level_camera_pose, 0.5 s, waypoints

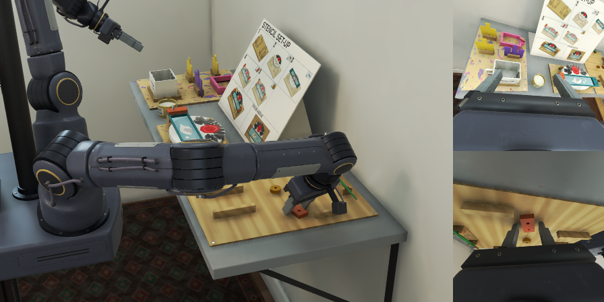R 150 821 1282, -29 85 45, -84 0 -54, 42. L -278 649 1925, 82 58 0, 18 -24 -95, 110. Base. Camera 838, -1 47 88, 100 1 0
R537705571471585545416500446042 L430662731582558500518476405110 B500500500

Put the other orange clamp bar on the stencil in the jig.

R537705571471585544417500445002 L430662731582557500517476404110
